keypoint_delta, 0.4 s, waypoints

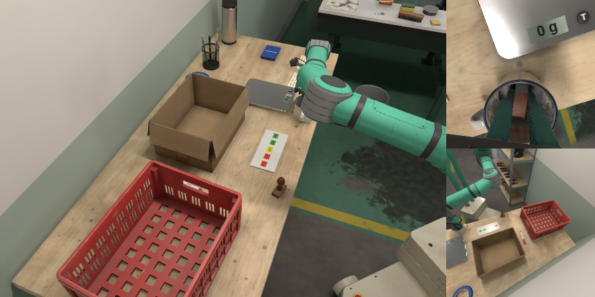R 322 923 1080, 0 100 0, 76 0 66, 21. Camera 953, 0 72 69, 100 0 0

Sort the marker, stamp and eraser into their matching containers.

R500505500515499515484499488
